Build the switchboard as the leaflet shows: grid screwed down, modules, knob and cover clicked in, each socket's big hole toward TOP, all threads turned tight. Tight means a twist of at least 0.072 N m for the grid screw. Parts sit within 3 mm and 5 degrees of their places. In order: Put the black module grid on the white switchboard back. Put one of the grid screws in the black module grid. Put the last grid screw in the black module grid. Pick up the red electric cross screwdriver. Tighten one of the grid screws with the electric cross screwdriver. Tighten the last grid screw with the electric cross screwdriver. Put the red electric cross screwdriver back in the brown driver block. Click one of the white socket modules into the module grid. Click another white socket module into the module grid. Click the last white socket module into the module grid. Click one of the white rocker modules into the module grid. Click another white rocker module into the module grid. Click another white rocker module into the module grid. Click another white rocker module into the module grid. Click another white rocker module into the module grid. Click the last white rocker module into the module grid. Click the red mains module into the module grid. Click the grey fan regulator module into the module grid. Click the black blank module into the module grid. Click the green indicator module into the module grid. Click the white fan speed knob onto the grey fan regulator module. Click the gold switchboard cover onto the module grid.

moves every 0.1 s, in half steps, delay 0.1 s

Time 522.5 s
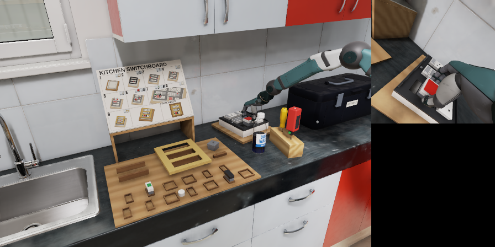C525 R575640553489599497449497586040t515519624i521574625m504574626e647545472

hold
hold
hold
R500506500t501518496i500489498m501494498
R500514500t501519496i500488498
R500518500t501520496
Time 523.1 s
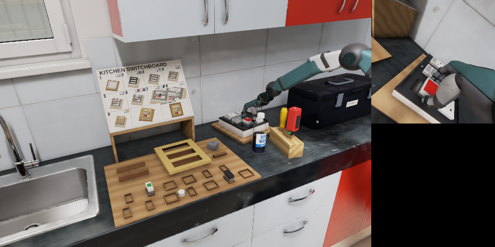C525 R575642553489599497449497586040t515519624i521573625m504574625e646546472

R500514500
R500506500
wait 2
Rt500510498i499494499m500497499
Rt500501500i500499500m500499500
Rt500498500i500502500m500502500
Rt500496500i500504500m500505500
Rt500493500i500508500m500508500
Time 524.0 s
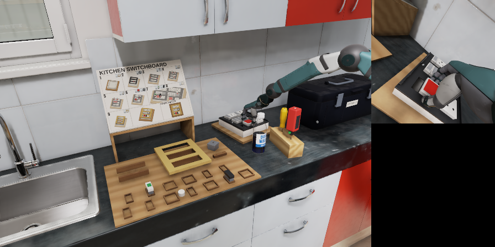C525 R575644553489599497449497586042t515518624i522575626m505575625e646548473

Rt500493500m500508500
R498506499t500493500i500504500m500508500
Rt500494500m499508500
Ri500499499m499508500
Ri500499500m499509501
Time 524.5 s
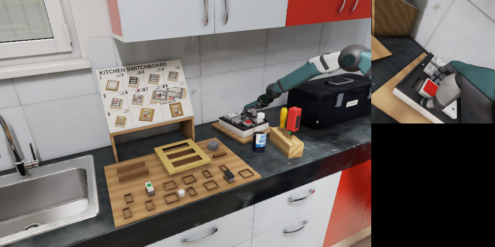C525 R576644553489599497449497586053t515513624i521582626m505579625e646548473

R499504502
R499500502m499509501
R499488502m499509501
R499470502t500502500m500509501
R502464494497500498500t500503500
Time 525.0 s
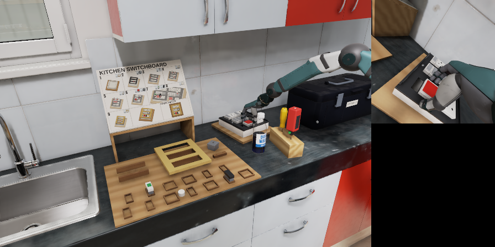C525 R575642553489599498449496586059t515509624i521581626m503585625e646547472

R509470480491500492500m500499500
R516480470486498488500t500502500m500494500
R520488467485498487500m500493500
R515496474488500489500
R506506487493500496500
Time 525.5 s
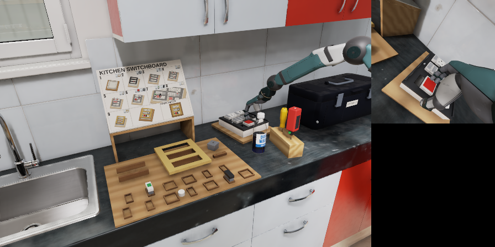C525 R579637547497599488448509585055t515512624i521581626m504583626e648541470

R499516497
R500524500
R500526500
R501530498
R502532497
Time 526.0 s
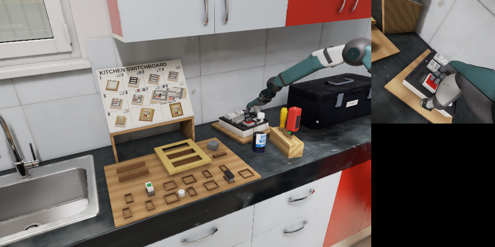C525 R579639546497599488448509585053t515512624i521581626m504580624e647542470

Rm500503501
Ri499502500m500504502
hold
Ri499503500m500505502
R502516494m500506503
R502494494
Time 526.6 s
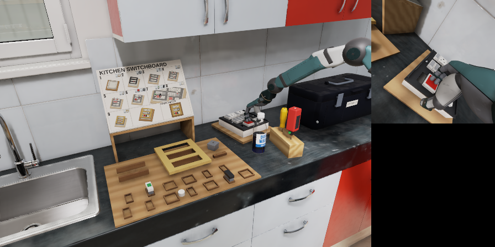C525 R579640547496599489448507585052t515512624i522580625m504579624e647542470

R502466489i499502500m499506503
R506438477i500499500
R513420456499500502500m500499499
R520422434501498503500m500497499
R522428421501496503500m500497499
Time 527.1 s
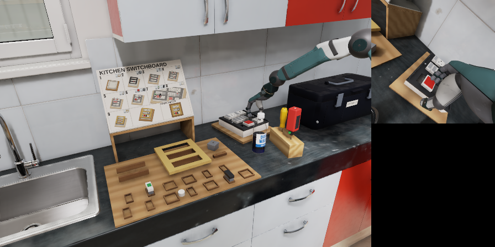C525 R581629542497599487448509585056t515512624i521582625m504585627e650532466

R522430416
R524428415501496503500
R525428413501496503500
R523428412501496503500
R521432411499496502500
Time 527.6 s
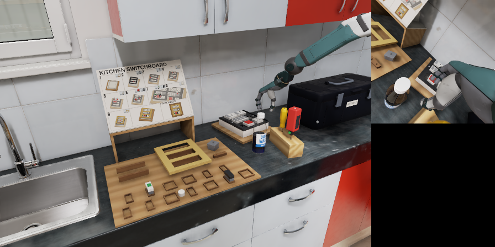C525 R587610520494599489445506583055t515512624i521581625m504582626e661510449

R514442408499494504500
R500460399501490506500
R483490400501488506500
R464528411500488507500
R448562431500490507500
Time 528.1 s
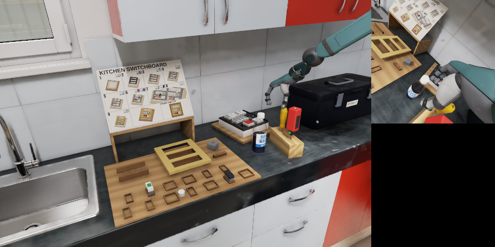C525 R590598496490599490439502579055t515512624i521581625m504582626e672499432

R441582448498490506500
R439588462498492506500
R440586467500492507500
R447576474500494507500
R460558480499496504500
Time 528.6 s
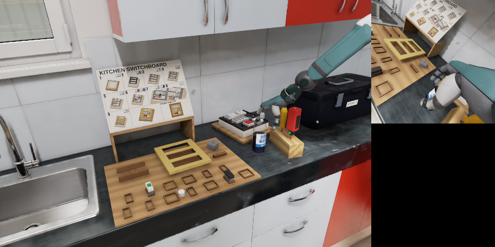C525 R576618483485598488433499574055t515512624i521581625m504582626e658506435

R476536489501498503500
hold
R497502498
hold
hold
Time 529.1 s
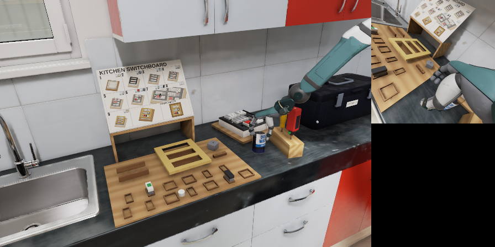C525 R570626481483598488431497572055t515512624i521581625m504582626e651511438

hold
hold
hold
R500500500500500500500
hold
R498500499
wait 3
B501500500
B504500500
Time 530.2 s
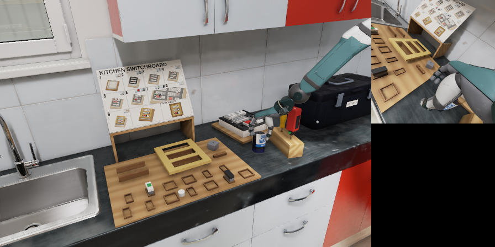C525 R569626480483598488431497572055t515512624i521581625m504582626e651511438

B509500500
B514500500
B519500500
B524500500
B528500500
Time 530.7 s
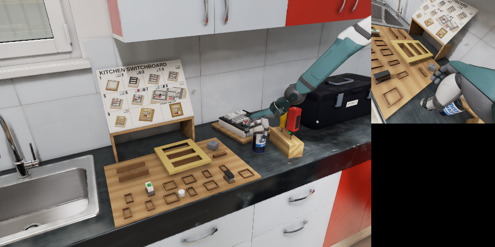C525 R563626478483598488431497572055t515512624i521581625m504582626e646511435

B533500499
B537500499
B542500499
B545500500
B549500500
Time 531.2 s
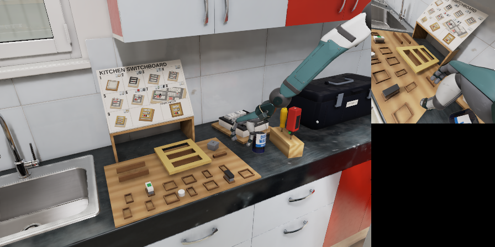C525 R546626470483598488431497573055t515512624i521581625m504582626e630511428

B553500499
B557500499
B561500499
B563500499
B566500499
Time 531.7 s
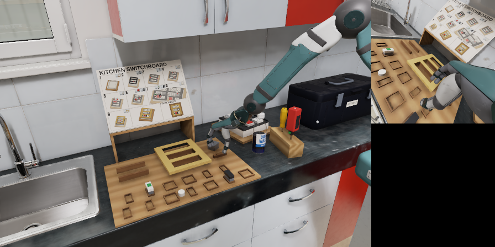C525 R519626458483598488431497573055t515512624i521581625m504582626e604511417

B568500499
B570500499
B572500499
B574500499
B576500499
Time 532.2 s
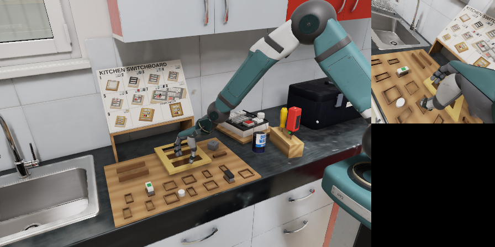C525 R486626444483598488432497573055t515512624i521581625m504582626e571511402

B577500499
B577500499
B578500499
B578500499
B578500499
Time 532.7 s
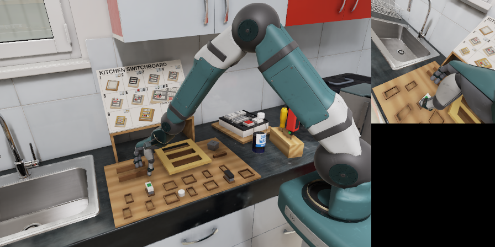C525 R449626428483598488432497573055t515512624i521581625m504582626e534511386

B577500499
B576500499
B575500499
B573500499
B572500499
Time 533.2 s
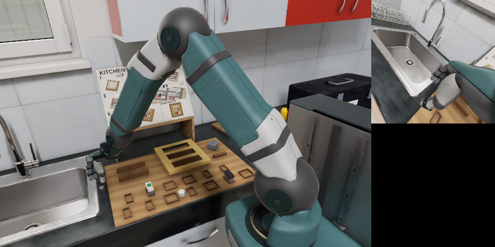C525 R412626412483598488432497573055t515512624i521581625m504582626e497511370

B570500499
B567500499
B564500500
B561500500
B559500499
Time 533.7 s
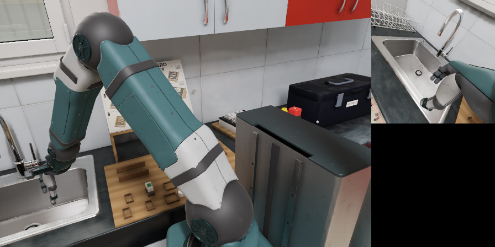C525 R379626398483598488432497574055t515512624i521581625m504582626e463511356

B556500499
B552500499
B548500500
B544500499
B539500499
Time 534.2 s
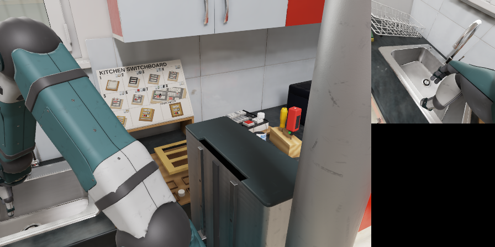C525 R354626388483598488432497574055t515512624i521581625m504582626e437511344

B535500500
B531500500
B527500500
B522500500
B517500500
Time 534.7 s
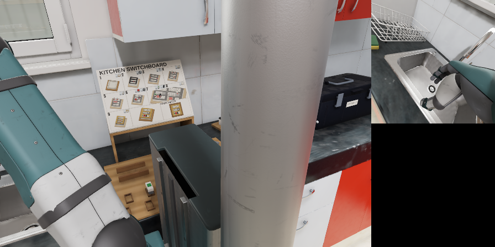C525 R338626381483598488433497574055t515512624i521581625m504582626e420511337

B512500500
B507500500
B503500499
B500500496
B500500489
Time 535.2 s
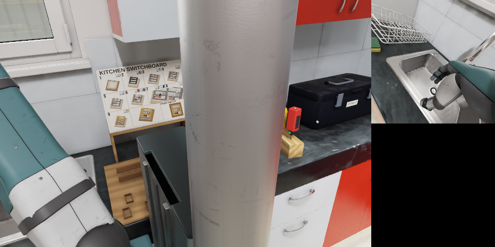C525 R334626380483598488433497574055t515512624i521581625m504582626e415511335

B501500482
B502500474
R500500500 B502500468
R502500501 B503500461
B504500454
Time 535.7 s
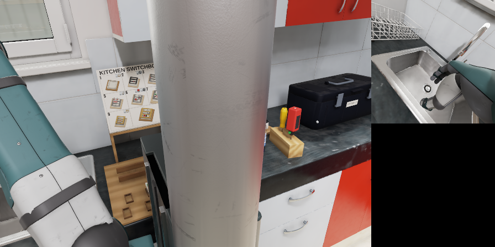C525 R340626391482598490439497579055t515512624i521581625m504582626e416511339

B504500448
R499500502 B504500443
B505500438
R502500501 B505500433
B505500428
